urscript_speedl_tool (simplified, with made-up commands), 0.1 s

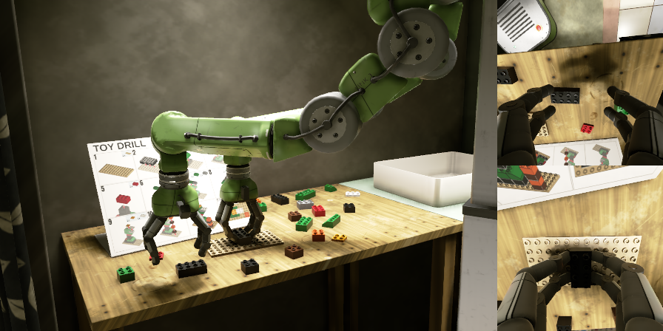R -37 398 1094, -1 100 1, 93 1 38, 25, tips 18 -19 145, 18 22 145, -18 21 145, -18 -20 145. L -163 358 894, -5 99 12, -94 0 -35, 80, tips 18 48 147, 18 -47 146, -18 -47 146, -18 48 146. Base. Camera 427, -1 20 98, 100 4 0

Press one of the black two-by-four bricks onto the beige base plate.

right: speedl(in_tool([0.001, -0.006, -0.005, 0.00, 0.00, 0.00]), a=5)
right: rq_move(235)
right: set_thumb([0.000, 0.000, 0.000])
right: set_index([0.000, 0.000, 0.000])
right: set_middle([0.000, 0.000, 0.000])
right: set_ring([0.000, 0.000, 0.000])
left: speedl(in_tool([-0.003, 0.004, 0.004, 0.00, 0.00, 0.00]), a=5)
left: rq_move(93)
left: set_thumb([0.000, 0.000, 0.000])
left: set_index([0.000, 0.000, 0.000])
left: set_middle([0.000, 0.000, 0.000])
left: set_ring([0.000, 0.000, 0.000])
set_base([0.000, 0.000, 0.00])
